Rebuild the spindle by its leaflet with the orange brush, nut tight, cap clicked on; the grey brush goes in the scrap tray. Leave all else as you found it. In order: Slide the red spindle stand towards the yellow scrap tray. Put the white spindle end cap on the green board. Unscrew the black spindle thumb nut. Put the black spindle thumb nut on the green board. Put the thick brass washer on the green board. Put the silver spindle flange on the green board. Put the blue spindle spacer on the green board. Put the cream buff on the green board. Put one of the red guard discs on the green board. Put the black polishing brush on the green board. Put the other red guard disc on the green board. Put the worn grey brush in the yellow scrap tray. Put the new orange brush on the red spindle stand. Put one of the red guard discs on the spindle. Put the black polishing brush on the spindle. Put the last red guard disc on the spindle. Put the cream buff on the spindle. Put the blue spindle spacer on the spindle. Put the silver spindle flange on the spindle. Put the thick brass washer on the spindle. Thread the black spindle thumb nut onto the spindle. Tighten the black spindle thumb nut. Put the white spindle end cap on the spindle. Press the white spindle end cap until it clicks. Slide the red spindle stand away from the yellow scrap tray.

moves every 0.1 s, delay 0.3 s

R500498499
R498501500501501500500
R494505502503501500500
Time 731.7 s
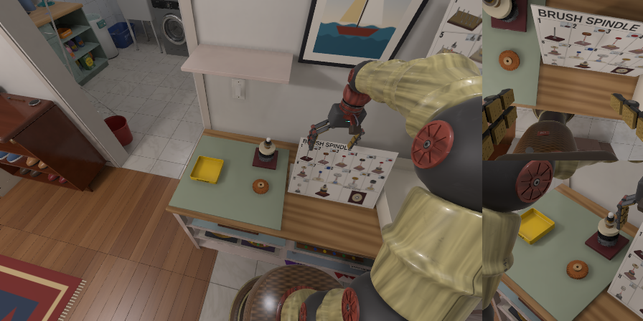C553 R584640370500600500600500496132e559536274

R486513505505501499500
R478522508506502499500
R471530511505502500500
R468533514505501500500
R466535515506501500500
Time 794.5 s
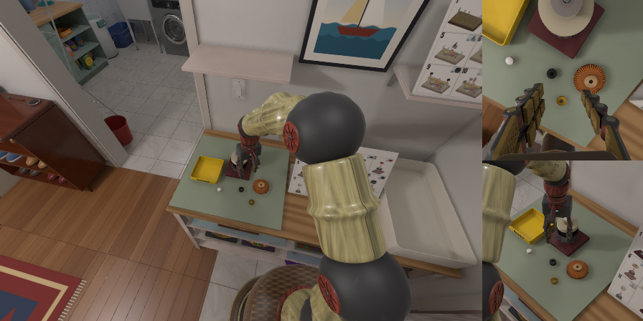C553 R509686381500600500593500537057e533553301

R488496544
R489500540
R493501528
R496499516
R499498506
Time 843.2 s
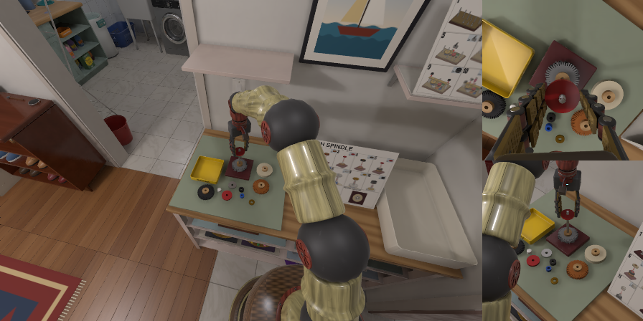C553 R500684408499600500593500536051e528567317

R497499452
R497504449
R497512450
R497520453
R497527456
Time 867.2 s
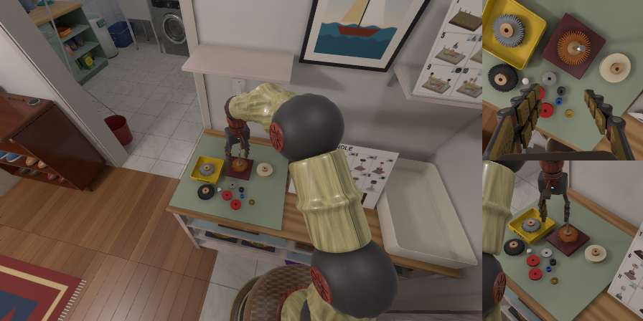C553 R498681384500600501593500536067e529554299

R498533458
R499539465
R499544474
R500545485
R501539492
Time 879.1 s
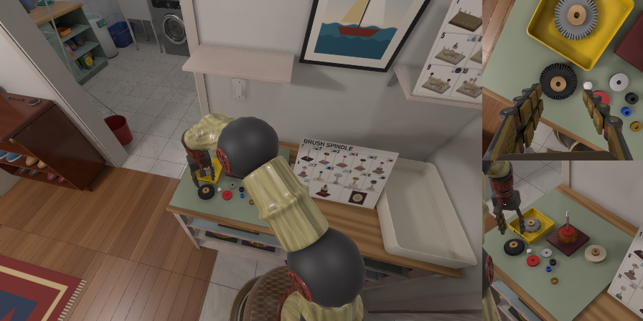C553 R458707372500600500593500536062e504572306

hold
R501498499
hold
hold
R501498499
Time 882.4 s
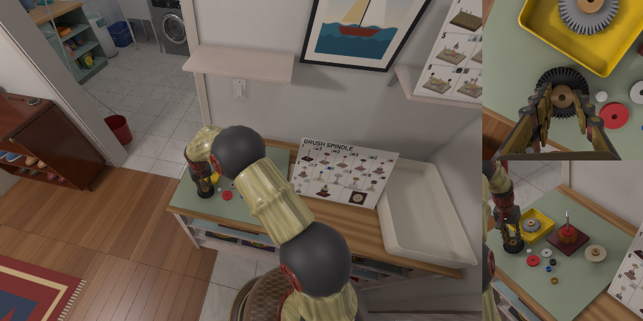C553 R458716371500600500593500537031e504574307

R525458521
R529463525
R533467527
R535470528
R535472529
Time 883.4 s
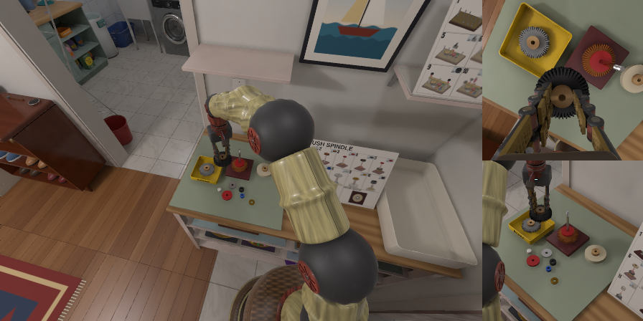C553 R485678395499600499593501537031e523562310

R521500516
R511499507
R504497501
hold
hold
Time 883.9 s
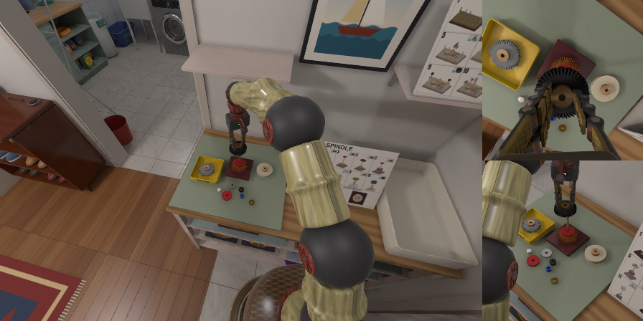C553 R500678407500600499593501537031e528566315

hold
R502502499
R501504498501500499500
R501506498
R500505498501500498500
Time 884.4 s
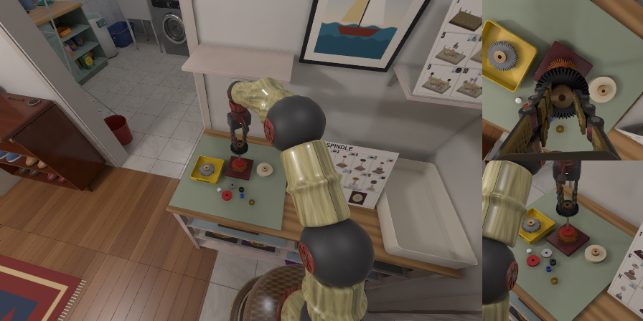C553 R500678408500600500593500537031e528566316

hold
hold
R501498499
hold
R501499499
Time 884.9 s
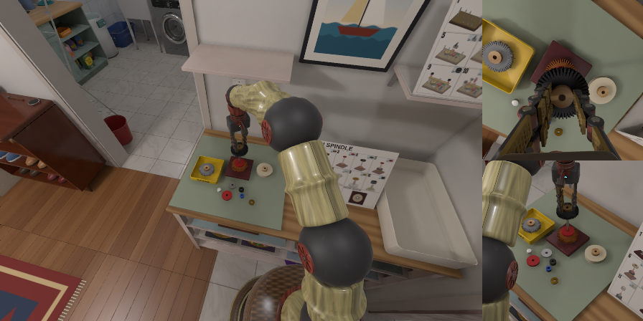C553 R500681408502600501593497537031e527567316

R501503498
R500509498
R500513498
R500516498
R501524498500500502500
R502534498499500503500
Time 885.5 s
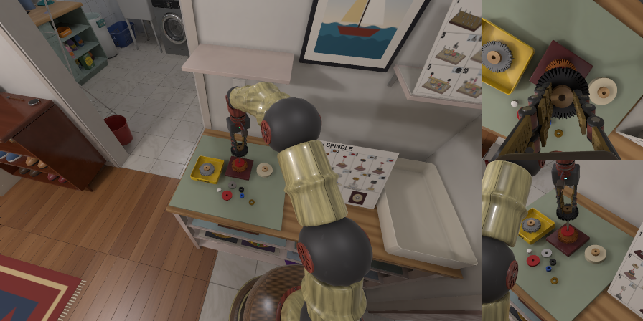C553 R500684408503600501593497537031e527568317

R502540498
R501538499
R501526498
R501513498
hold
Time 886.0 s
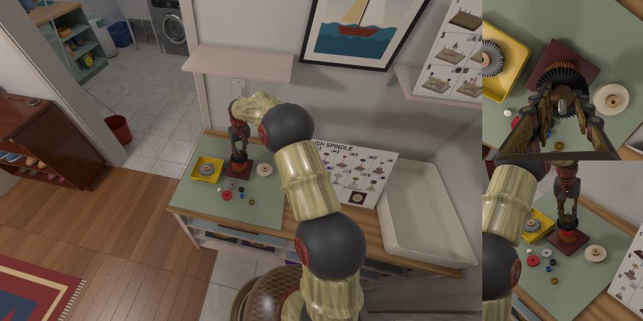C553 R500701408500600500593500537031e526577323

R501499498
hold
hold
R501499498500500500536
hold
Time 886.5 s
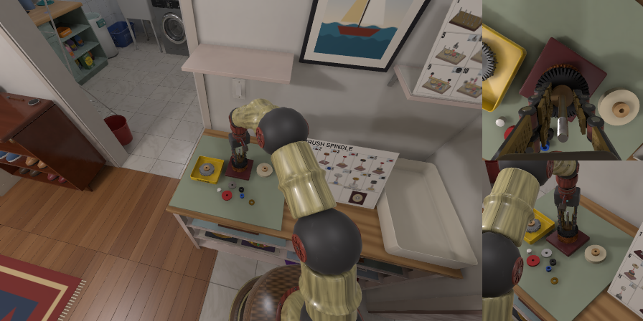C553 R500707408500600500593500537031e526579324

hold
hold
hold
R501499499
hold
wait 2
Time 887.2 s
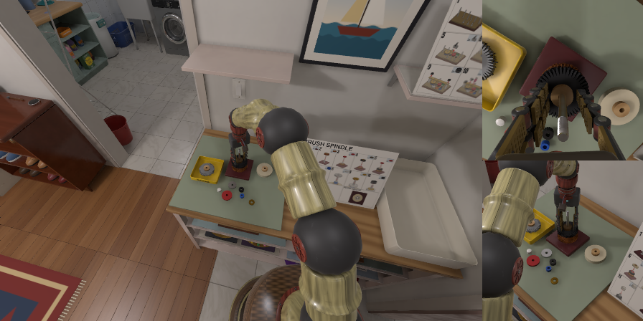C553 R500707408500600500593500537051e526579324

hold
R501494499
R501488499
R501476499
R501462499
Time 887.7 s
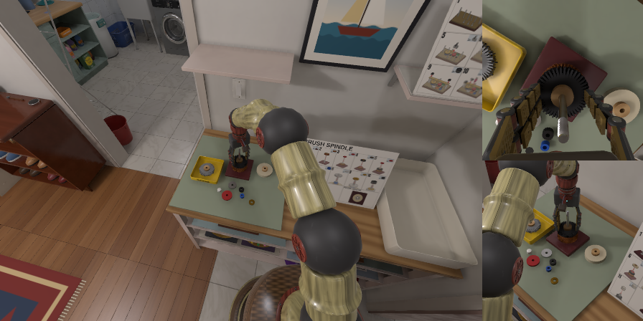C553 R500707408500600500593500537067e526578324

R501452499
R501449499
R500455496
R497468490
R492482478
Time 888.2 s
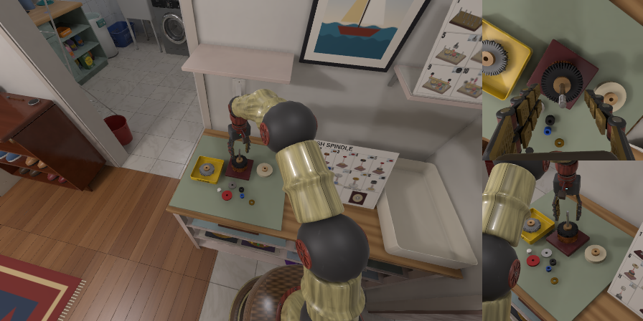C553 R500688408500600501593500537067e527569318

R487492465
R485499457
R484504453
R484511455
R485520458
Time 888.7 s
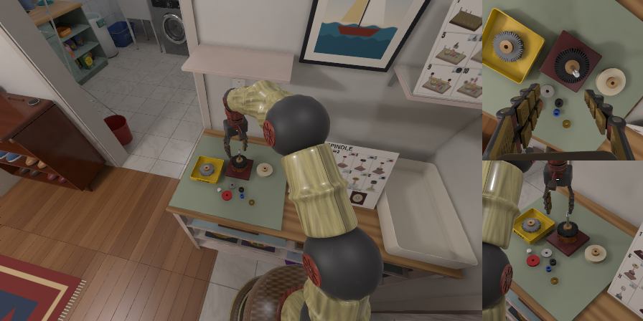C553 R495679394500600501593499537067e527559307

R487529463
R488533466
R490538471
R493541477
R496543485
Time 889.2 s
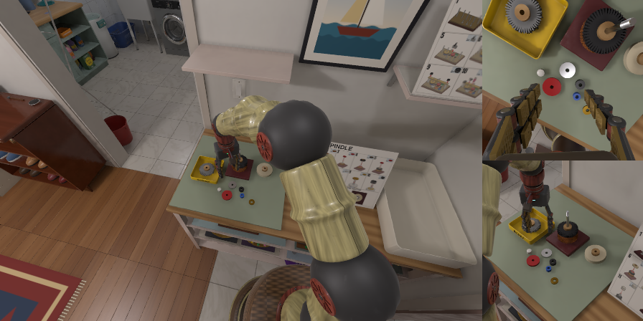C553 R487692374501600501593499537067e522557300

R499542492
R501534497500500501500
R501523498
R501510498
R501503498
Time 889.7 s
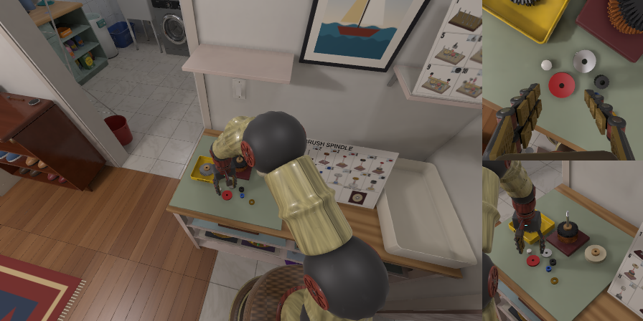C553 R484715367501600500593500536067e517567306

hold
hold
hold
hold
R501498500
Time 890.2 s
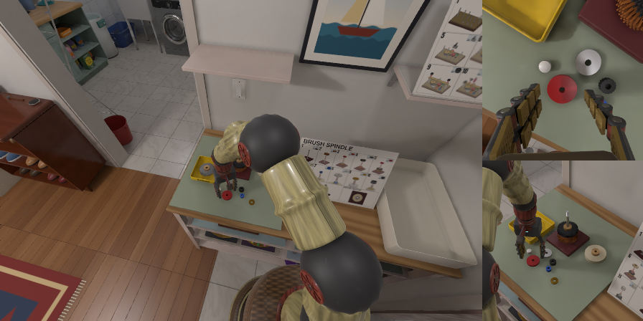C553 R484718367500600500593500536067e516569307

hold
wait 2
R500506499
R500515499
R501520498
R501518499
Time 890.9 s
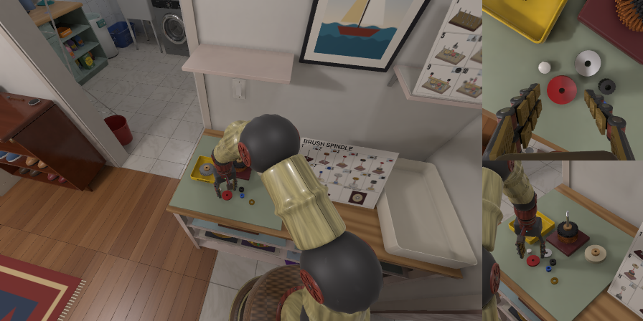C553 R484719367500600500593500536067e516570308

R501510499
hold
hold
hold
R501498499500500500475
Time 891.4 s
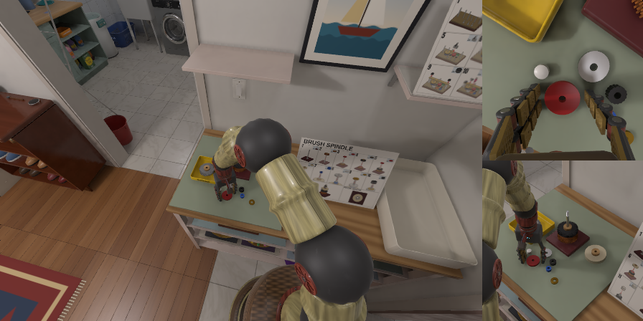C553 R484727367500600500593500536067e514574311

hold
hold
hold
hold
hold
hold
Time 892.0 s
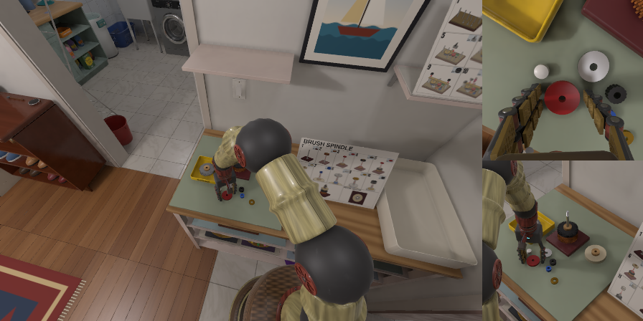C553 R484727367500600500593500537057e514574311

hold
R501498499
R501492499
R501483499
R501467500
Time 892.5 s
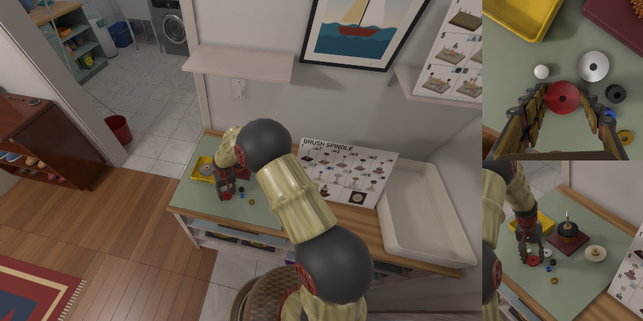C553 R484727367500600500593500536052e514574311

R502456501
R504448508
R507448514
R510451522
R512455528
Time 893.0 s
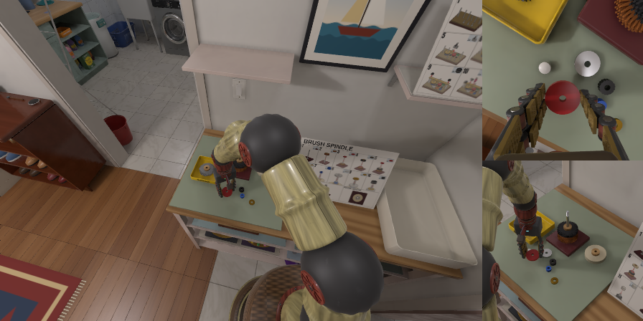C553 R485712368500600501593500537051e518564304

R513458534
R515462537
R517470540
R518479543
R519490545
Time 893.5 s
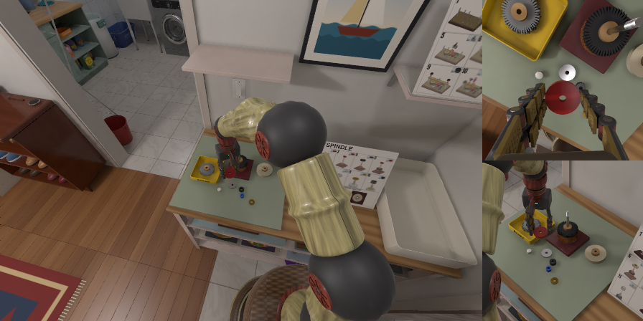C553 R490688382500600500593500537051e525558304

R518498542
R513502530
R508500518
R504498507
hold
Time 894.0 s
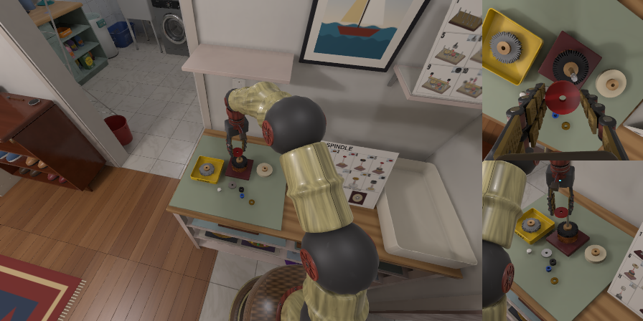C553 R499682405500600499593501537051e528566316

hold
hold
hold
hold
hold
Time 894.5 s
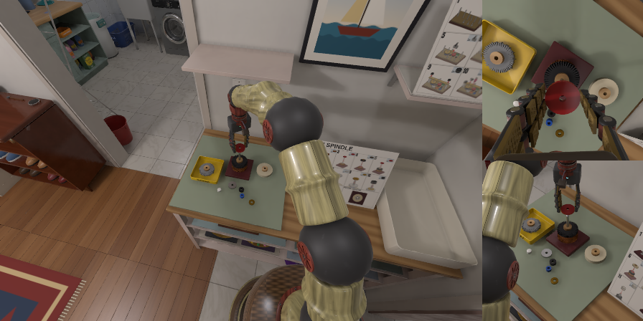C553 R500682408500600500593500537051e528567317

R501498498
hold
hold
hold
R500501499501500499500
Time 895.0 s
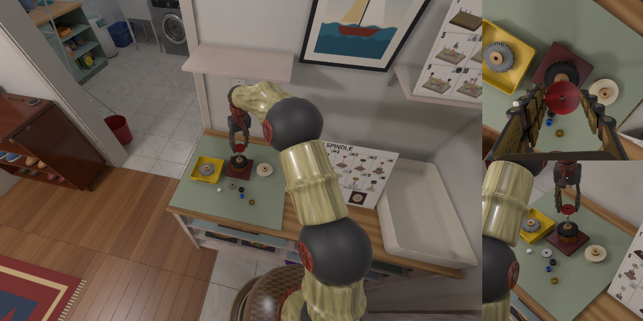C553 R500682408500600500593500537051e528567317

R500503499501500497500
R500505498501500497500
R499504498501500497500
R500502498501500498500
hold
hold
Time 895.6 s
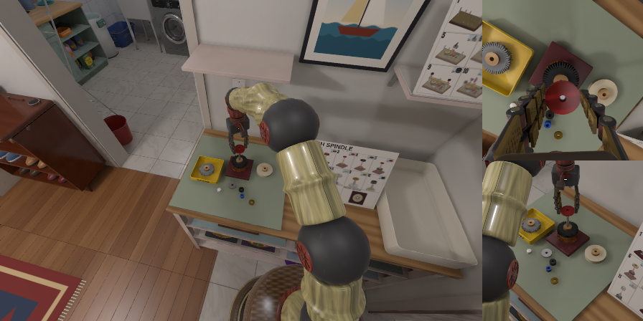C553 R500685408504600501593496536051e526569317

hold
hold
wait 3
R501503498
R500509498
R500514498
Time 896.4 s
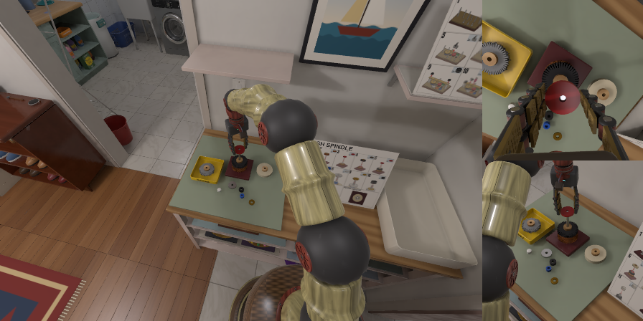C553 R500685408505600502593495537051e526569317

R500516498
R501520498499500503500
R502523498498500505500
R502526498499500504500
R501524498500500502500
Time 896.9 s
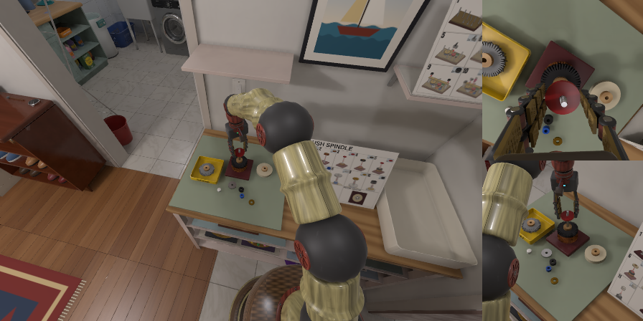C553 R499693408503600501593496537051e525572320

R501517498
R501510498
R501504498
hold
hold
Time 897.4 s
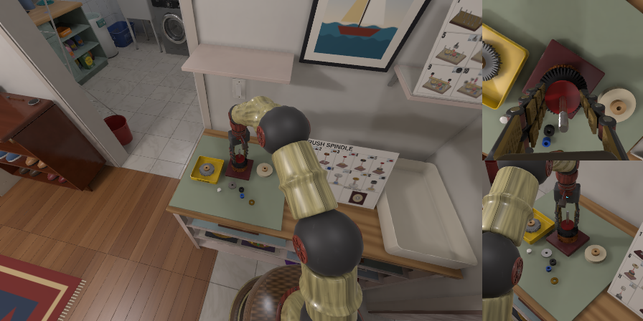C553 R500704408500600501593500536051e526577323

R501499498500500500511
hold
hold
hold
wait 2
R501494499
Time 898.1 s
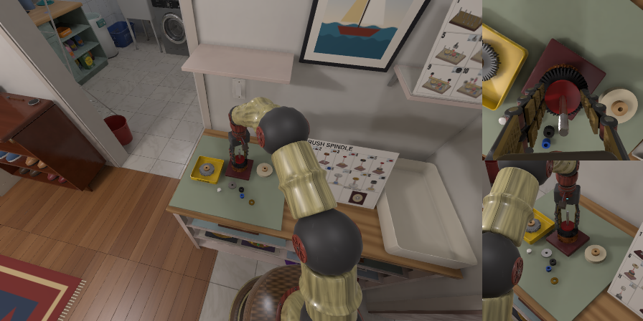C553 R500705408500600500593500536060e526578323

R501489499
R501479499
R501467499
R501456500
R501453499
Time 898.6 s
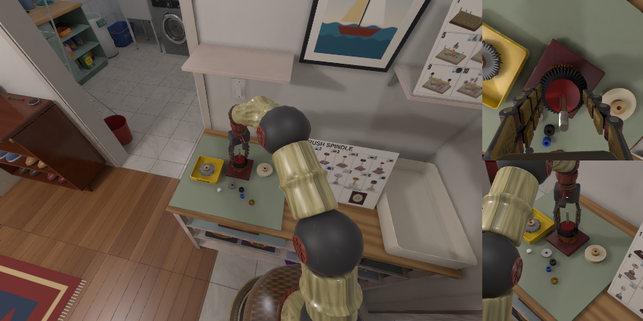C553 R500701408500600500593500537063e526576322

R506458499
R513470498
R525482497
R538492496
R547501495
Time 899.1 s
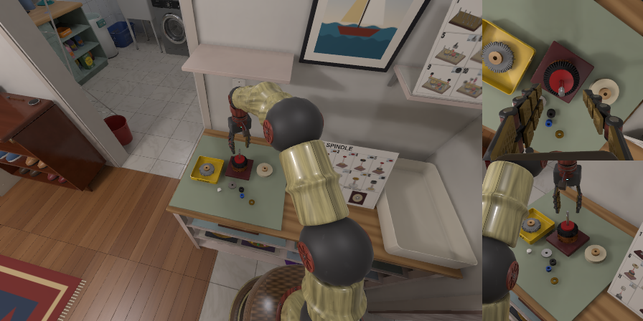C553 R502680408500600501593500537063e529566316

R550510494
R545520494
R538531495
R529540496
R521546497
